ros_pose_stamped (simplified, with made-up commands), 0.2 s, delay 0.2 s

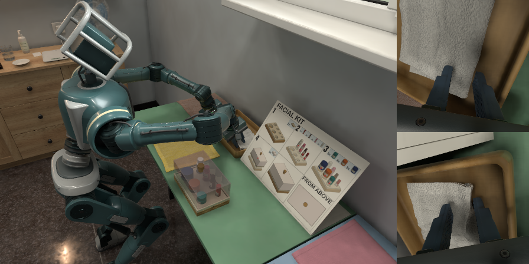R 575 -204 36, 42 1 -91, -91 -1 -42, 28. L 569 -21 32, 43 0 -90, -90 0 -43, 28. Base. Camera -47 -1016 823, 37 72 -59, 89 -45 1
right_pose: {position: {x: 0.5751, y: -0.2045, z: 0.0357}, orientation: {x: -0.694, y: 0.688, z: -0.147, w: 0.154}}
right_gripper: {position: 0.0283}
left_pose: {position: {x: 0.5685, y: -0.0207, z: 0.0322}, orientation: {x: -0.692, y: 0.688, z: -0.154, w: 0.156}}
left_gripper: {position: 0.0282}
base: {forward: 0.0000, left: 0.0000, turn_left: 0.000}

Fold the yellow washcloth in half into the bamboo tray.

right_pose: {position: {x: 0.5742, y: -0.2049, z: 0.0421}, orientation: {x: -0.694, y: 0.688, z: -0.147, w: 0.154}}
left_pose: {position: {x: 0.5674, y: -0.0211, z: 0.0393}, orientation: {x: -0.692, y: 0.688, z: -0.154, w: 0.156}}
base: {forward: 0.0000, left: -0.0001, turn_left: 0.000}
